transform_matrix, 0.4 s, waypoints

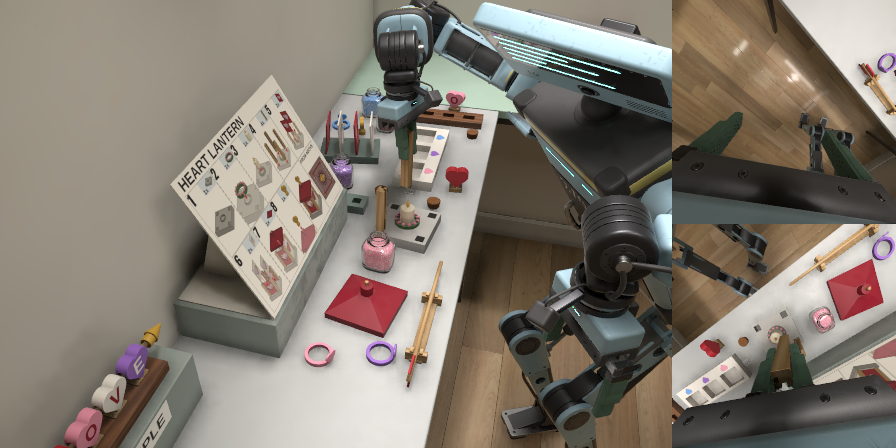R 441 -166 236, -9 10 -99, 78 62 -1, 18. L 418 436 268, 0 0 -100, 0 -100 0, 110. Base. Camera 803 856 889, -16 -77 -61, -97 22 -3
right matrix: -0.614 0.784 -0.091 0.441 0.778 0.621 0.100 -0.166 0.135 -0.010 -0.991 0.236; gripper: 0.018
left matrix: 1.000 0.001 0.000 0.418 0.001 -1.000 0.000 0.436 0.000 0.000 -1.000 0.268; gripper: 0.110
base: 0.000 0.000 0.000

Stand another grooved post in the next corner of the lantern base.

right matrix: -0.778 0.617 -0.118 0.419 0.612 0.787 0.079 -0.132 0.141 -0.010 -0.990 0.167; gripper: 0.000
